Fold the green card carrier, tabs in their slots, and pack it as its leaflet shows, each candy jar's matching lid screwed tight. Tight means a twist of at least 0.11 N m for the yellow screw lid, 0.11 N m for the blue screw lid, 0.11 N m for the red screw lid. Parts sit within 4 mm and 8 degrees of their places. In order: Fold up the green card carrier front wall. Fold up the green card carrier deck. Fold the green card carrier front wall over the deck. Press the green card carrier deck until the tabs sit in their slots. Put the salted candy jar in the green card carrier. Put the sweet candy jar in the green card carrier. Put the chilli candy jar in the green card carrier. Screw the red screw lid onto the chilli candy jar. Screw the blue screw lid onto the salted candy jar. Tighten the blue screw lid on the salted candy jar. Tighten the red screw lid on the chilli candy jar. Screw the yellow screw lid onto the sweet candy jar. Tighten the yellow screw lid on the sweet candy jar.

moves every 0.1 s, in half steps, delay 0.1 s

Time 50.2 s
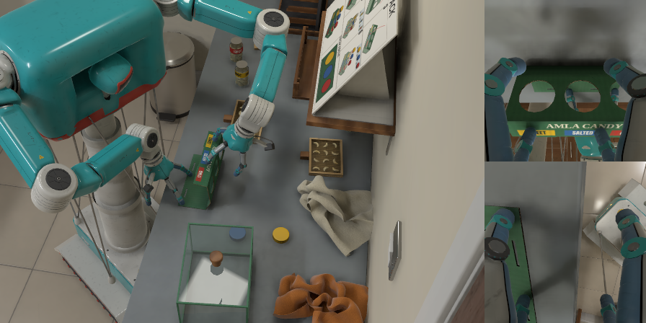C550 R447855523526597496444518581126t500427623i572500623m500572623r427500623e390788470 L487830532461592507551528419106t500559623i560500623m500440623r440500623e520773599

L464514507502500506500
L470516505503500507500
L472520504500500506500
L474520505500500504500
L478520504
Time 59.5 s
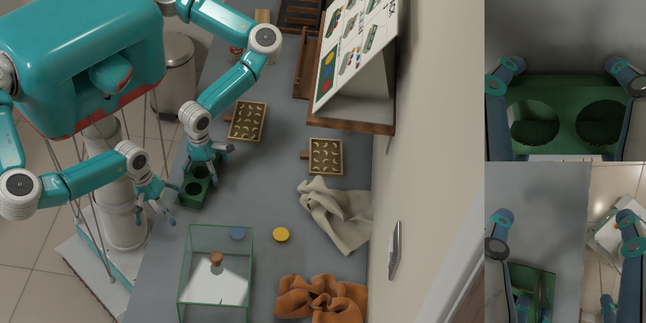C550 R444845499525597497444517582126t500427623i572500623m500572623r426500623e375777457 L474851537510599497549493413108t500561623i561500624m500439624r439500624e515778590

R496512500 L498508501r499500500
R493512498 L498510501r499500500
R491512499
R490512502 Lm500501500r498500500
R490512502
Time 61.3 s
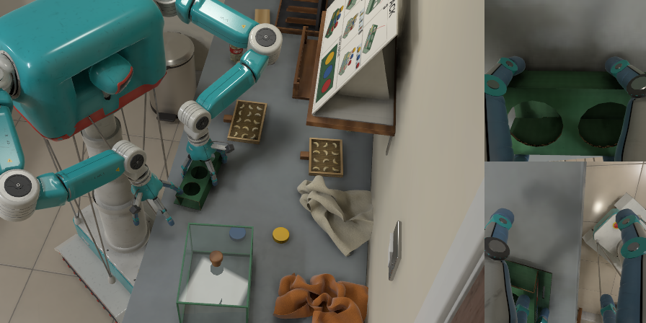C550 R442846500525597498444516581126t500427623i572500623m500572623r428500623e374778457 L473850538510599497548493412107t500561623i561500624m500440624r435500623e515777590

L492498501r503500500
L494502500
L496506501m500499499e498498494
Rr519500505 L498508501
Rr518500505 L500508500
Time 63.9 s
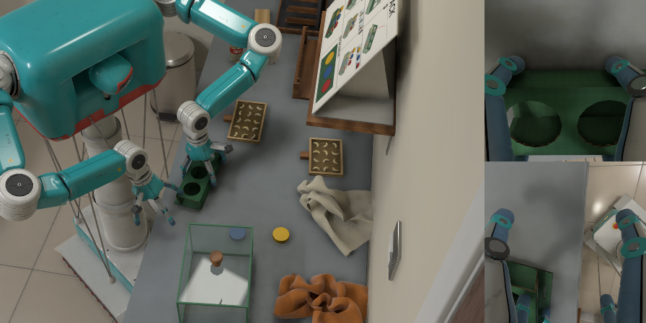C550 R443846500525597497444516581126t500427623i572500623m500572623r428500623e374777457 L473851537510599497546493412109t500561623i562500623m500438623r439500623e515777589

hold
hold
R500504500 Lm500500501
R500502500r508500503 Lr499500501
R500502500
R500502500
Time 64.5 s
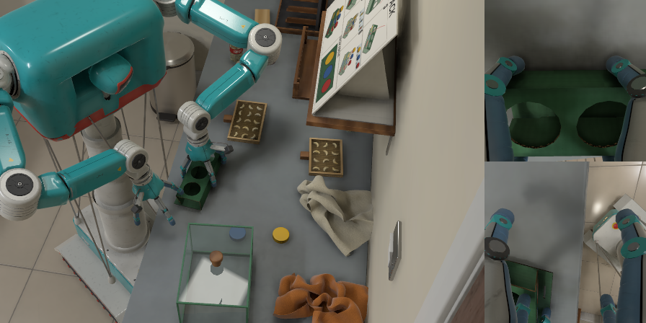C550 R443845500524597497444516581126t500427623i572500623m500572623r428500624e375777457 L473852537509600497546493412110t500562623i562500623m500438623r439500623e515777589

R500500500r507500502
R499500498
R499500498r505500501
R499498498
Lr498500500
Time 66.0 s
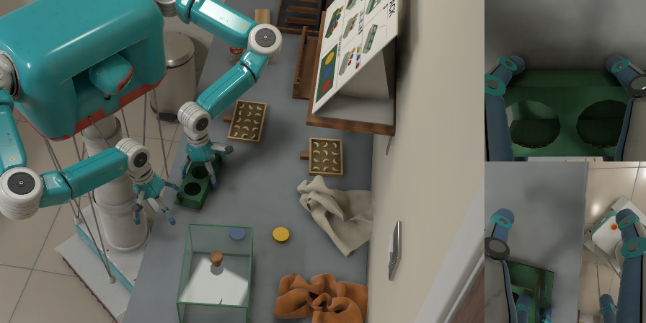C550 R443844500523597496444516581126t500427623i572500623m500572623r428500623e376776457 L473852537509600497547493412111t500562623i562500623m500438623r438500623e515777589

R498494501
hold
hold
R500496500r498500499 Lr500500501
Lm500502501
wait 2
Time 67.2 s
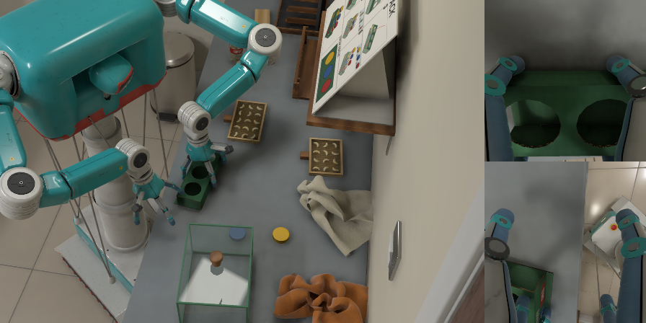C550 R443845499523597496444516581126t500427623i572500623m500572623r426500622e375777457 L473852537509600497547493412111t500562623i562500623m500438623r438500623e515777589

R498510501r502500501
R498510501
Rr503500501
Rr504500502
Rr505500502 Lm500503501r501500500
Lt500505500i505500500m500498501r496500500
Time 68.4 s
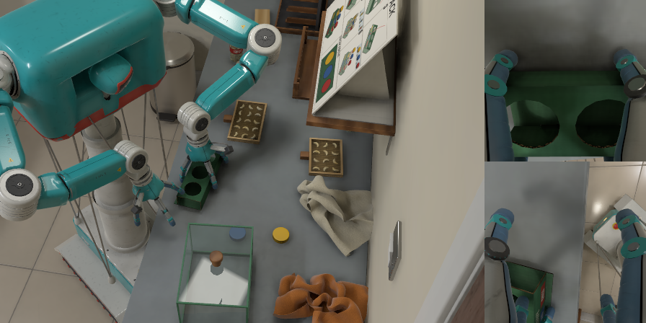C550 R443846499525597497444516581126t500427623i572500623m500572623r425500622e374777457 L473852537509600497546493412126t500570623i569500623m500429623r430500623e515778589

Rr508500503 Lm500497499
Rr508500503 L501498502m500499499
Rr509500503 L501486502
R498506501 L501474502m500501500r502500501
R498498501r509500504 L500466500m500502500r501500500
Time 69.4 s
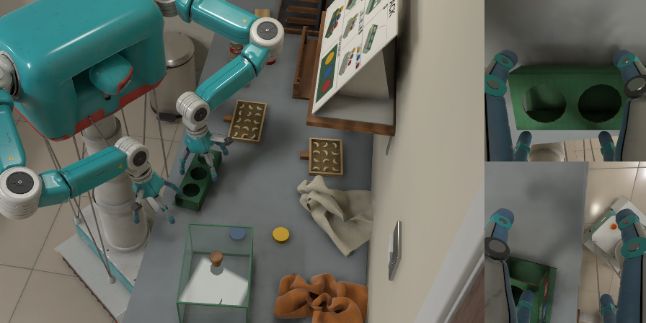C550 R443843499523597496444516581126t500427623i572500623m500572623r434500626e375775457 L473842537510599497546492412125t500569623i569500623m500431623r431500623e516772589

Rr494500497
hold
R499494503t500505500i496500500m500496500r500500499 L498494501
R495482504t500512500i488500500m500488500r511500499 L496474501
R491466504t500512500 L500452504499502498500
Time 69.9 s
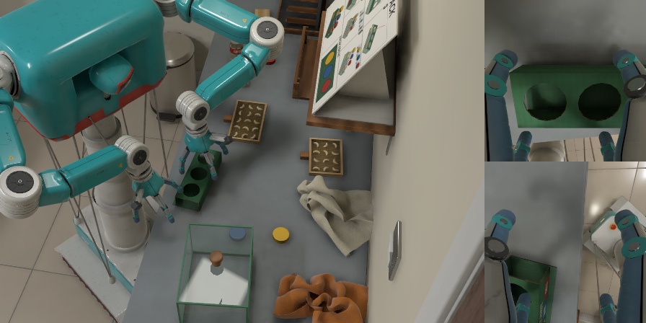C550 R442840500522597496444516581115t500436623i564500624m500564624r436500624e375774457 L472839537510599497546492412125t500569623i569500623m500431623r430500623e516771589

R481454507t500510499i490500499m500490499r510500499 L518438508497504493500
R473448508t500501501i496500501m500496501r503500501 L540432511495506487500
R469446503501500502500t500511501i481500501m500481501r518500501 L559424516493510481500
R464446496t500499500i498500500m500498500r502500500 L569418523492514478500
R455444472500500506500t500499499 L569418523492514478500e515434558
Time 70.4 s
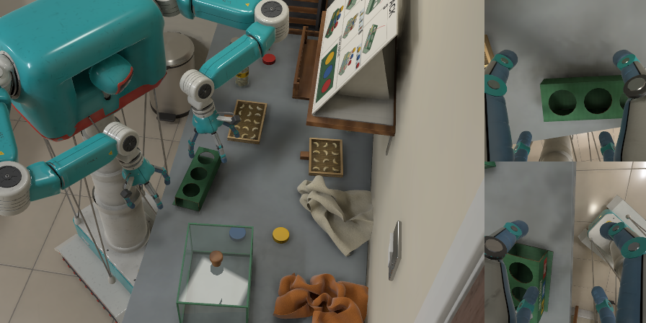C550 R434827499521598496444515581094t500444624i551500624m500551624r449500624e371766454 L487820541524596489536481409125t500569623i569500623m500431623r430500623e520757598

R446444448502500510500t500498499r493500499 L563426521492512479500e511440558
R441446433503502514500 L549442516494510483500
R439446429504500516500t500501500 L532460511498508488500
R438444427503500514500 L517478506
R438446427501500515500 L505492502
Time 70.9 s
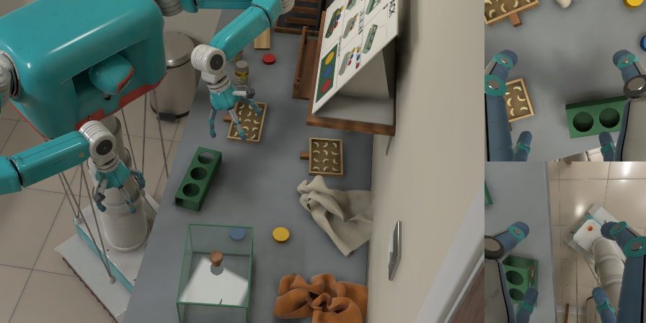C550 R418813481509600499443507582100t500443623i556500623m500556623r443500623e350754450 L497808544533593484527474407125t500569623i569500623m500431623r430500623e522747609

R442450432501500515500
R450454440502500512500
R462464455501500508500
R474476469500500506500
R485486484
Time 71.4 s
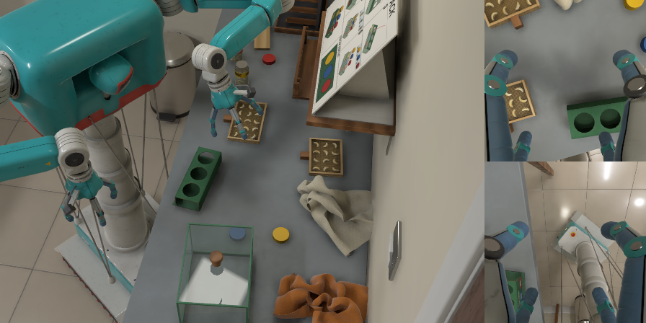C550 R407804468501600500442500582100t500443623i556500623m500556623r443500623e337747450 L497808544533593484528474407125t500569623i569500623m500431623r430500623e522747609

hold
hold
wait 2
B500500501
B500500509
B499500526
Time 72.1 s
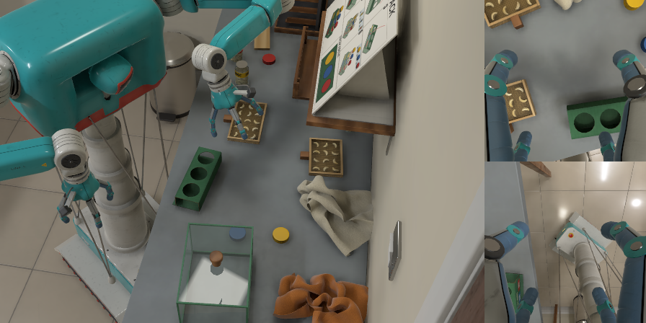C550 R407803468501600500442500582100t500443623i556500623m500556623r443500623e337747450 L497808544533593484528474408125t500569623i569500623m500431623r430500623e522747609

R501498502 B499500544
R501496504 L500496506 B498502556
B498503563
B498505565
R500498502 B499507558
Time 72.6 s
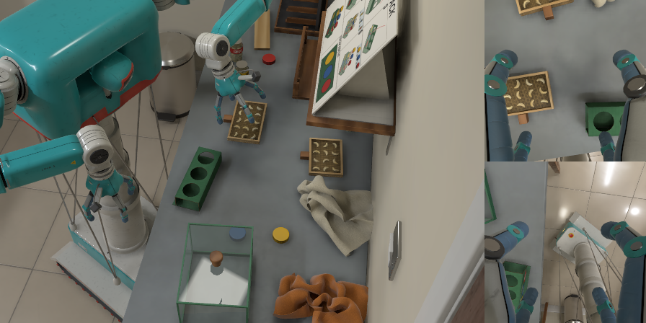C550 R428803473501600500427500568100t500443623i556500623m500556623r443500623e362747442 L500808566536593491546474415125t500569623i569500623m500431623r430500623e512747634

L498498500 B499509544
B499511527
R498498498
R494498498500500500500 L496496498
L496496498
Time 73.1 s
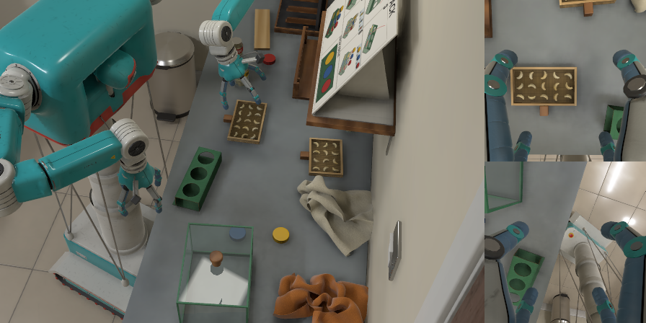C550 R438803476500600500421500561100t500443623i556500623m500556623r443500623e375747439 L501808575537593494553474420125t500569623i569500623m500431623r430500623e507747644

hold
hold
hold
hold
hold
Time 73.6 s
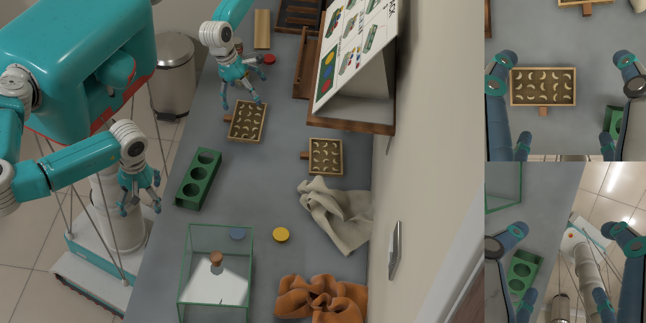C550 R437804476500600500421500561100t500443623i556500623m500556623r443500623e375747439 L502809574537593494553474419125t500569623i569500623m500431623r430500623e507747644

hold
hold
R498500500 L498500500 B500500500
R498510502e502530498 L498510500e504534502
R502526500e504560496 L502526500e504566504
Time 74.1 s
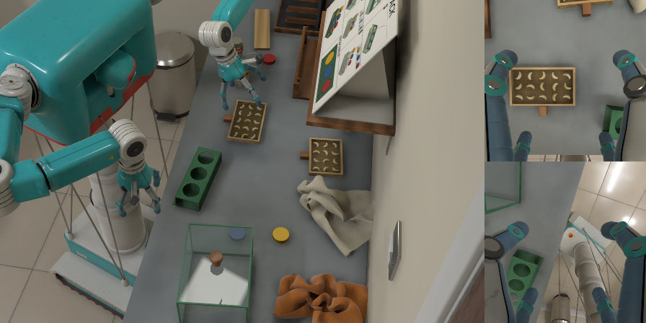C550 R437804475501600500421500562100t500443623i556500623m500556623r443500623e375749438 L502809573537593494553474419125t500569623i569500623m500431623r430500623e508750643

R498540502e504578496 L496540504e504582504
R496548502e504580496 L496548504e504584502
R500550502e504570498 L498548500e504574500
R502544500e504562498 L500544500e504566500
R498544502e504562498 L498544502e502568500
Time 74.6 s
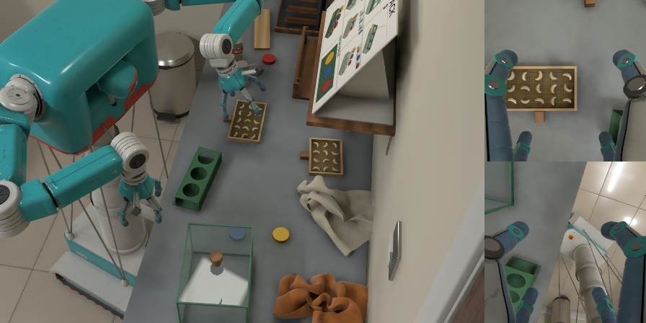C550 R437816476500600500421500562100t500443623i556500623m500556623r443500623e376769438 L502821574537593494553474419125t500569623i569500623m500431623r430500623e509770644

R496536502e504554498 L498536502e502558500
R498536500e504556498 L498536500e502558498
R500536500e504560498 L500538500e502562498
R500530502e506554500 L500530500e502560498
R498514502e506542500 L498514502e502546498
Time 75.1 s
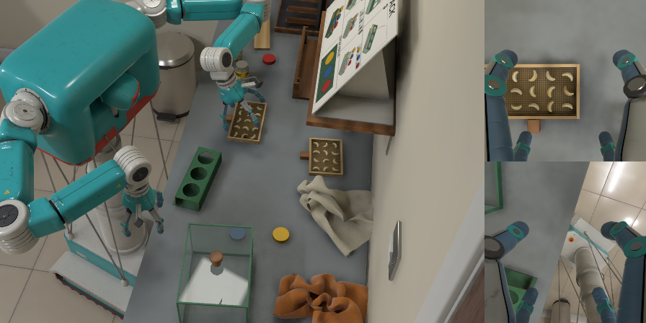C550 R437827476500600500421500562100t500443623i556500623m500556623r443500623e377784437 L501832574537593494553474419125t500569623i569500623m500431623r430500623e509787644

Le502524500
L498496500
hold
R498500500
Lt500499500i499500500r501500500
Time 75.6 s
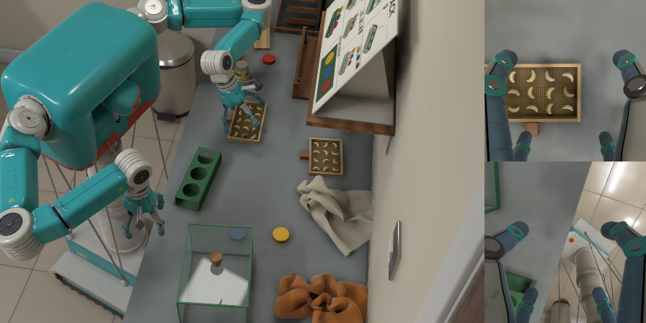C550 R437828476500600500421500562100t500443623i556500623m500556623r443500623e377787437 L501833574537593494553474419125t500569623i569500623m500431623r430500623e509789643

R498498500 L514500501t500491500i491500500m500508500r509500500
L538500505500500498500t500488500i488500500m500511500r512500500
L567498512498500494500t500490500i489500500m500511500r511500500
L589500516497500492500t500493500i489500500m500510500r511500500
L604500519497500492500t500495500i489500500m500510500r512500500
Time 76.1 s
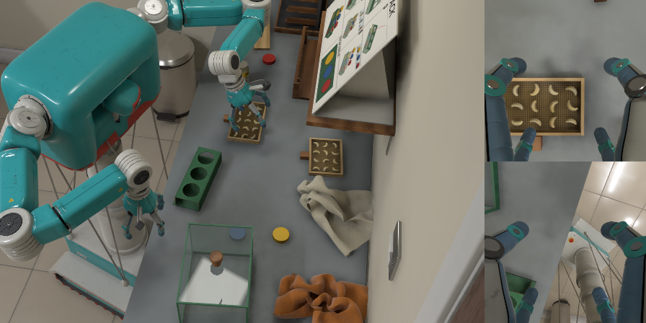C550 R437828476500600500421500562100t500443623i556500623m500556623r443500623e377787437 L512834575539592494552472420102t500557623i557500623m500442624r443500623e508789650

R498498500 L610500521497500490500t500496500i496500500m500510500r505500500
L612500521497500490500t500495500i496500500m500503500r505500500
L610500519499500490500t500493500i497500500m500504500r503500500
L610500519499500490500t500496500i487500499m500511499r513500499
L612500519497500490500t500500499i498500500m500502500r502500500
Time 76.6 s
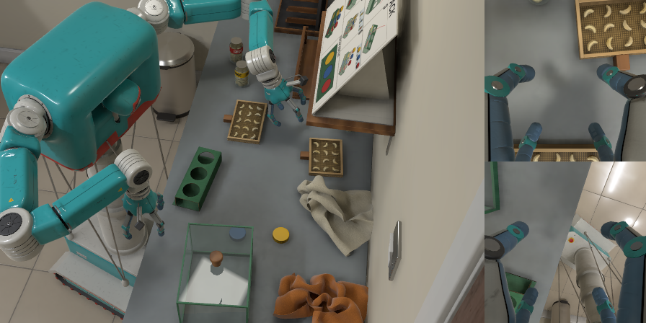C550 R437828476500600500421500562100t500443623i556500623m500556623r443500623e377787437 L542834580546588493550467420083t500549624i548500623m500452624r452500623e507788656

L605500517497500490500t500501500i499500500m500501500r501500500
L599498517497500490500t500498500i504500500m500496500r496500500
L579498513497500492500r497500500
L557498510498500494500
L530498506
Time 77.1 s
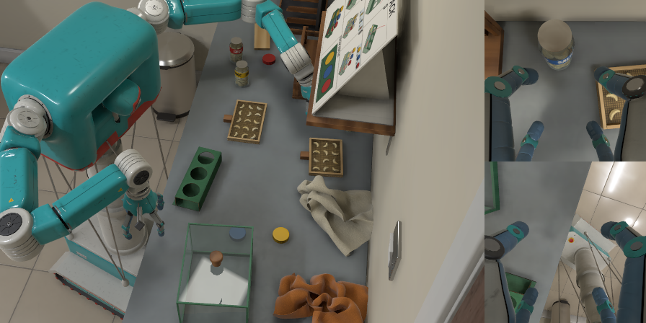C550 R437828476500600500421500562100t500443623i556500623m500556623r443500623e377787437 L568835584553585491548462420080t500547623i546500623m500454623r454500623e508790653

L510498501
L500496500
hold
hold
hold
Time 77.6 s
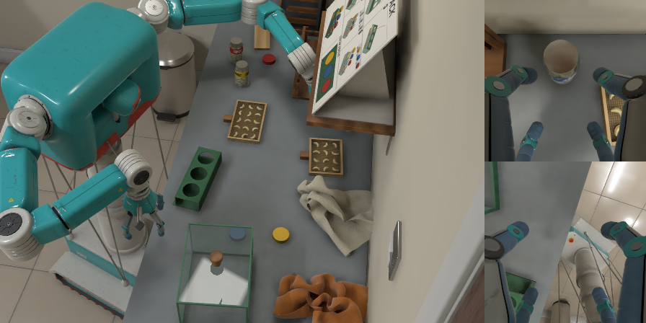C550 R437828476500600500421500562100t500443623i556500623m500556623r443500623e377787437 L571835585553584491547462421080t500547623i546500623m500453623r454500623e508790653

hold
L498496502
hold
hold
L500498500i499500500m500501500r501500500
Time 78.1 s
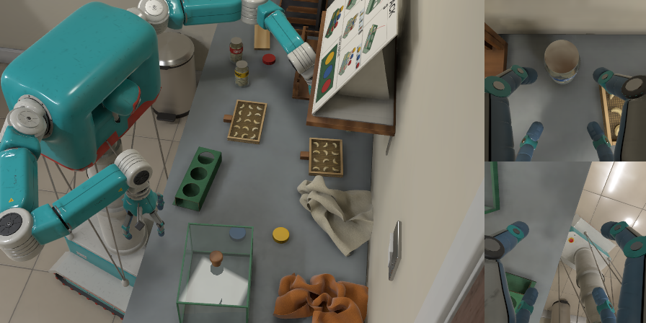C550 R437828476500600500421500562100t500443623i556500623m500556623r443500623e377787437 L571834585553584491547462421080t500547623i546500623m500453623r454500623e508790653

L516502501t500495500i495500500m500505500r505500500
L534506500
L542508497t500497500
L542510495t500488498i483500497m500517497r517500497
L536512498t500499500i499500500m500501500r501500500
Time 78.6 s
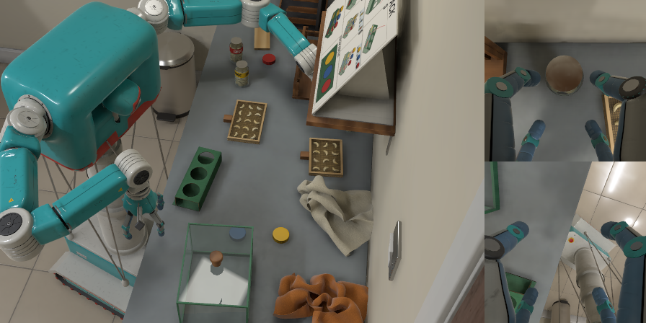C550 R437828476500600500421500562100t500443623i556500623m500556623r443500623e377787437 L579836585553584491547462421070t500542623i542500623m500458623r458500623e509791647

L528512498
L516508499i507500501
hold
Lr498500500
hold
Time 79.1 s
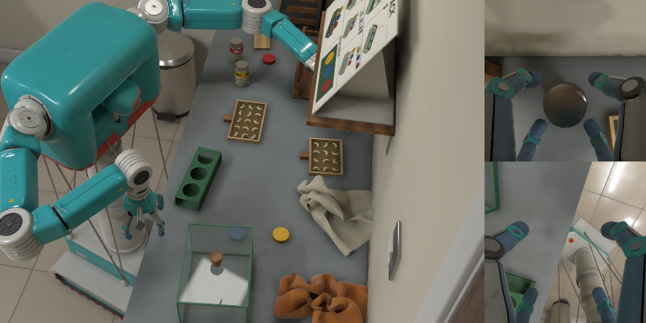C550 R437828476500600500421500562100t500443623i556500623m500556623r443500623e377787437 L584839584553584491547462421069t500541623i541500623m500459623r459500623e509793644

Lt500496500i496500500m500504500r504500500
Lt500495500i495500500m500505500r505500500
Lt500495500i495500500m500505500r505500500
Lt500495500i495500500m500505500r505500500
Lt500494500i495500500m500505500r505500500
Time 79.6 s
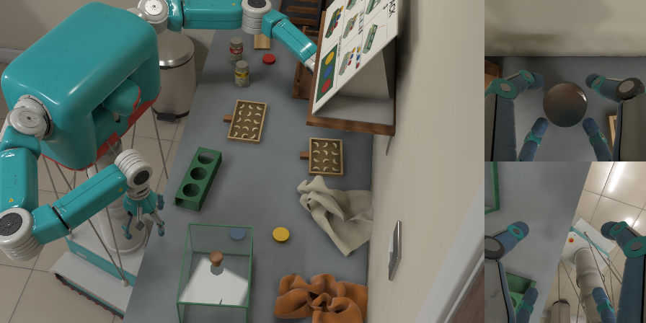C550 R437828476500600500421500562100t500443623i556500623m500556623r443500623e377787437 L584839584554584491547462421060t500536623i537500623m500463623r463500623e509793644

Lt500494500i495500500m500505500r505500500
Lt500494500i495500500m500505500r505500500
Lt500494500i495500500m500505500r505500500
Lt500494500i495500500m500505500r505500500
Lt500499500i495500500m500506500r505500500
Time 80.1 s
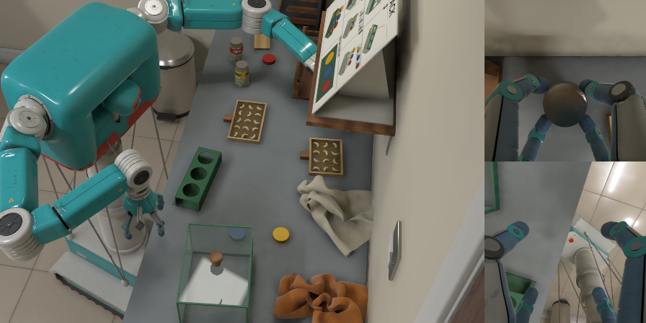C550 R437828476500600500421500562100t500443623i556500623m500556623r443500623e377787437 L584839584554584491547462421044t500528624i529500623m500470624r471500623e509793644

Li498500500m500501499r505500500
Lt500495498i496500498m500506498r505500498
Lt500490496i491500496m500511496r509500496
Lt500487496i486500495m500515495r513500495
Lt500489496
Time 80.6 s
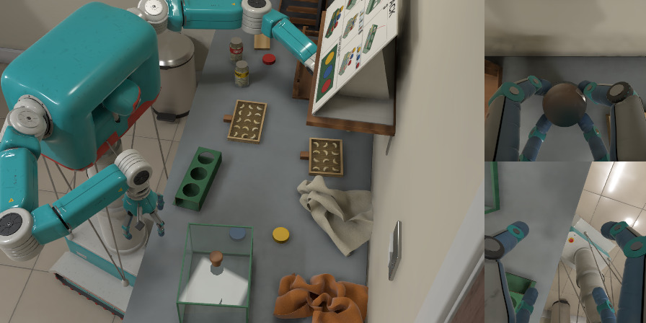C550 R437828476500600500421500562100t500443623i556500623m500556623r443500623e377787437 L584839584554584491547462421042t500527623i528500623m500471623r472500623e509793644

hold
hold
E491498
E468492
E437484
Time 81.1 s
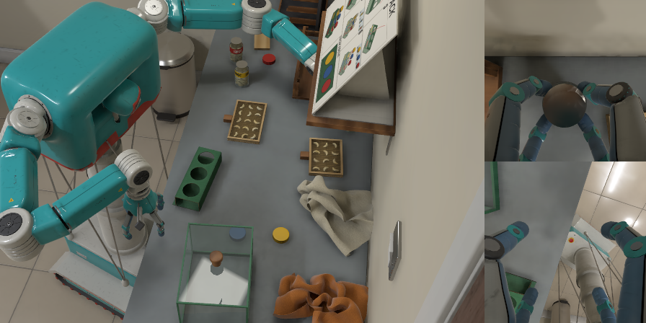C550 R437828476500600500421500562100t500443623i556500623m500556623r443500623e377787437 L584839584554584491547462421041t500526623i527500623m500471623r473500623e509793644

E414479
E411478
E430483
hold
hold
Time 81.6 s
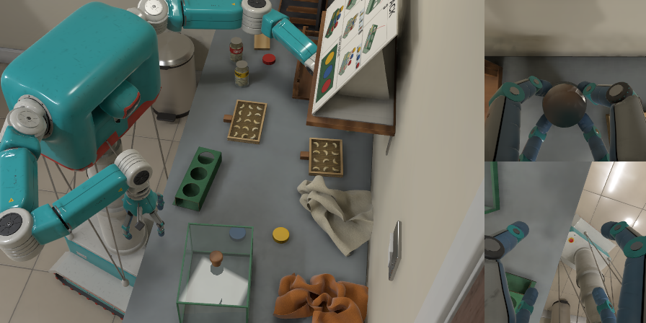C550 R437828476500600500421500562100t500443623i556500623m500556623r443500623e377787437 L584839584554584491547462421041t500526623i527500623m500471623r473500623e509793644

hold
hold
hold
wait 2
L481484504
L462472506
